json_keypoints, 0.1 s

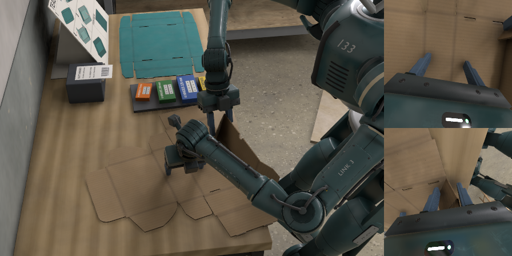R 381 -79 29, -5 22 -97, -97 -25 0, 42. L 500 51 18, 6 -44 -90, -99 -13 0, 79. Base. Camera 586 1024 970, -8 -76 -64, -99 12 -2
{"right": {"points": [386.9, -105.9, 146.2, 410.4, -71.5, 29.5, 350.8, -86.7, 29.3]}, "left": {"points": [492.8, 103.2, 125.5, 451.2, 44.0, 17.8, 549.1, 57.3, 17.9]}, "base": [0.0, 0.0, 0.000]}

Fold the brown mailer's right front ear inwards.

{"right": {"points": [381.7, -95.2, 146.0, 395.8, -62.4, 29.5, 354.4, -72.9, 29.3]}, "left": {"points": [491.2, 101.5, 117.0, 448.1, 43.2, 9.1, 547.2, 56.2, 8.8]}}
